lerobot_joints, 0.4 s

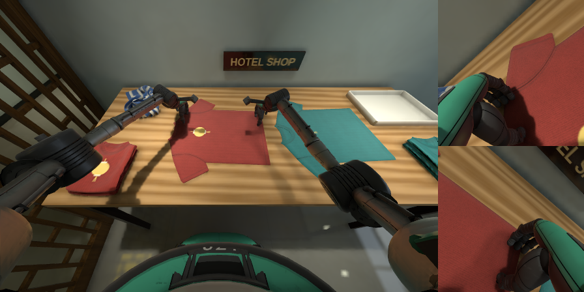R joints 47 18 -32 65 19 -61 25, 663 -195 816, 0 0 -100, 100 -5 0, 49, tips 15 15 124, 21 79 125, 4 79 125, -12 79 122, -28 80 109. L joints 64 25 -65 56 43 -49 32, 683 175 816, 1 0 -100, -100 5 -1, 49, tips 15 -14 124, 21 -78 125, 4 -79 125, -12 -79 122, -28 -80 109. Torso joints 277. Base. Head 0 48. Camera 115 0 1322, 60 0 -80, 0 -100 0
{"right_j1.pos": 46.9, "right_j2.pos": 18.1, "right_j3.pos": -32.1, "right_j4.pos": 64.8, "right_j5.pos": 18.9, "right_j6.pos": -61.4, "right_j7.pos": 24.8, "right_grip.pos": 51, "right_thumb_x.pos": 15.1, "right_thumb_y.pos": 14.7, "right_thumb_z.pos": 124.2, "right_index_x.pos": 20.9, "right_index_y.pos": 78.6, "right_index_z.pos": 125.1, "right_middle_x.pos": 4.1, "right_middle_y.pos": 78.9, "right_middle_z.pos": 124.9, "right_ring_x.pos": -12.4, "right_ring_y.pos": 79.0, "right_ring_z.pos": 121.7, "right_little_x.pos": -27.7, "right_little_y.pos": 80.4, "right_little_z.pos": 108.9, "left_j1.pos": 64.2, "left_j2.pos": 24.9, "left_j3.pos": -65.3, "left_j4.pos": 56.1, "left_j5.pos": 42.5, "left_j6.pos": -49.4, "left_j7.pos": 32.1, "left_grip.pos": 51, "left_thumb_x.pos": 14.7, "left_thumb_y.pos": -14.4, "left_thumb_z.pos": 124.4, "left_index_x.pos": 20.9, "left_index_y.pos": -78.1, "left_index_z.pos": 125.2, "left_middle_x.pos": 4.1, "left_middle_y.pos": -78.6, "left_middle_z.pos": 125.2, "left_ring_x.pos": -12.3, "left_ring_y.pos": -79.1, "left_ring_z.pos": 121.7, "left_little_x.pos": -27.7, "left_little_y.pos": -80.5, "left_little_z.pos": 108.9, "t1.pos": 276.6, "forward.pos": 0.0, "left.pos": 0.0, "turn_left.pos": 0.0, "pan.pos": 0.0, "tilt.pos": 48.1}

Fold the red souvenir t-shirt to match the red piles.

{"right_j1.pos": 46.9, "right_j2.pos": 18.0, "right_j3.pos": -32.2, "right_j4.pos": 64.3, "right_j5.pos": 18.9, "right_j6.pos": -61.1, "right_j7.pos": 24.7, "right_grip.pos": 8, "right_thumb_x.pos": 17.1, "right_thumb_y.pos": 42.9, "right_thumb_z.pos": 119.1, "right_index_x.pos": 20.9, "right_index_y.pos": 63.4, "right_index_z.pos": 123.1, "right_middle_x.pos": 4.1, "right_middle_y.pos": 68.5, "right_middle_z.pos": 123.8, "right_ring_x.pos": -12.4, "right_ring_y.pos": 69.8, "right_ring_z.pos": 121.7, "right_little_x.pos": -27.8, "right_little_y.pos": 71.6, "right_little_z.pos": 108.9, "left_j1.pos": 64.0, "left_j2.pos": 24.8, "left_j3.pos": -65.4, "left_j4.pos": 55.8, "left_j5.pos": 42.4, "left_j6.pos": -49.1, "left_j7.pos": 32.2, "left_grip.pos": 9, "left_thumb_x.pos": 17.0, "left_thumb_y.pos": -41.0, "left_thumb_z.pos": 119.2, "left_index_x.pos": 20.9, "left_index_y.pos": -62.7, "left_index_z.pos": 122.6, "left_middle_x.pos": 4.1, "left_middle_y.pos": -68.6, "left_middle_z.pos": 123.5, "left_ring_x.pos": -12.3, "left_ring_y.pos": -69.2, "left_ring_z.pos": 121.7, "left_little_x.pos": -27.7, "left_little_y.pos": -71.0, "left_little_z.pos": 108.9, "t1.pos": 276.2, "forward.pos": 0.0, "left.pos": -0.1, "turn_left.pos": 0.0, "pan.pos": 0.0, "tilt.pos": 48.0}
